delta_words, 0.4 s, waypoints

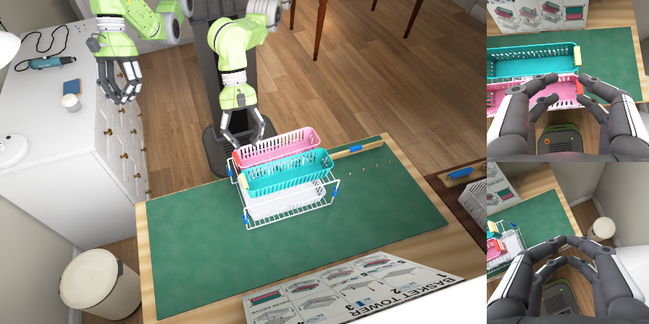R -336 465 557, -6 85 -52, -99 0 11, 0, tips 19 -8 146, 18 5 146, -18 5 146, -18 -8 146. L -41 589 502, 9 86 -51, -98 0 -18, 28, tips 18 22 146, 18 -22 146, -18 -22 147, -18 22 146. Base. Camera 870, -6 80 59, 100 8 0

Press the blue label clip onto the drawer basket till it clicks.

R right 2 up 1 away 1 tipaway 0 open 1t500503499i500496498m500497498r500504498 L right 66 up 12 away 53 tipnear 1 cw 17 open 1t500500500i500500500m500500500r500500500 B500500500
